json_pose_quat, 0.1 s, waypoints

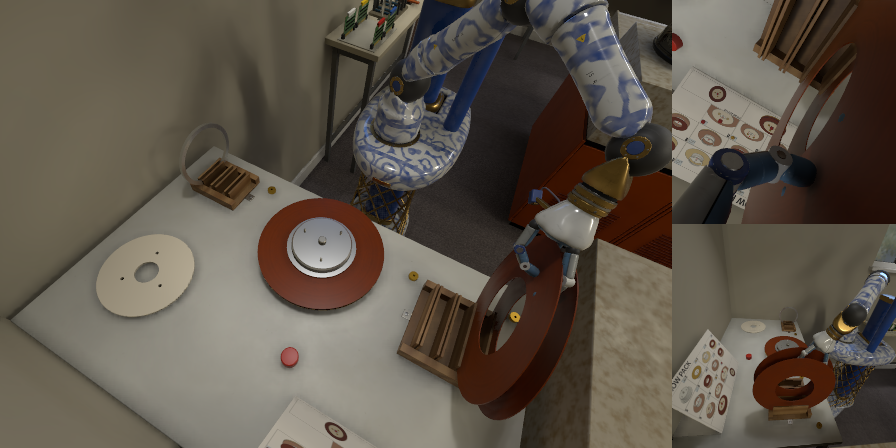R 486 383 311, 46 -10 -88, 5 99 -9, 60, tips 0 15 127, 39 30 146, -39 30 146. Base. Camera 887 161 810, -53 -20 -82, -46 88 8
{"arm": {"position": [0.486, 0.383, 0.311], "rotation": [0.236, 0.014, 0.970, -0.049], "gripper": 0.060, "thumb": [0.000, 0.015, 0.127], "index": [0.039, 0.030, 0.146], "middle": [-0.039, 0.030, 0.146]}, "base": [0.000, 0.000, 0.000]}

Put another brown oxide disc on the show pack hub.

{"arm": {"position": [0.485, 0.384, 0.332], "rotation": [0.238, 0.014, 0.970, -0.051], "thumb": [0.000, 0.026, 0.113], "index": [0.039, 0.021, 0.146], "middle": [-0.038, 0.020, 0.146]}}
